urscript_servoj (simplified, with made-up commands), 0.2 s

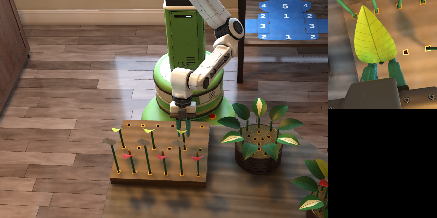R joints -79 41 95 104 -33 -78 -24, 780 65 897, 35 0 -94, 0 -100 0, 24. Torso joints 582. Base. Camera 2089 247 2351, -70 -13 -71, -11 99 -8
servoj([-1.3809, 0.7220, 1.6505, 1.8082, -0.5814, -1.3676, -0.4107])
rq_move(190)
set_torso([0.582])
set_base([0.000, 0.000, 0.0000])

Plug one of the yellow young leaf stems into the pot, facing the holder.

rq_move(255)
